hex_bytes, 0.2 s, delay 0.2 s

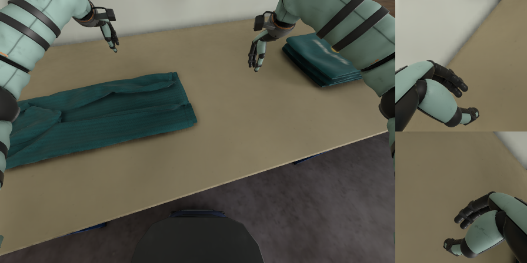R 193 283 414, 2 96 -28, -7 28 96, 28, tips 13 19 104, 17 60 105, 3 60 105. L -307 272 518, 0 100 4, 20 4 -98, 29, tips 13 -18 104, 18 -60 105, 3 -60 105. Base. Head 0 40. Camera 360, 0 87 49, 100 0 0

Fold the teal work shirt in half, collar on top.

8BF7947E27A87D06D78898008008008008008008008008008438547D98198158EB887800800800800800800800800800800800800800800
